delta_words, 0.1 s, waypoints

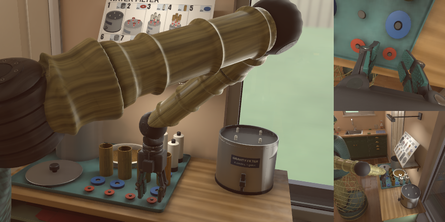R -29 586 997, 0 100 0, 96 0 -29, 53. Base. Camera 631, 1 30 96, 100 -3 0

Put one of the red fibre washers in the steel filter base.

R right 1 down 7 near 1 tipaway 0 B500500500
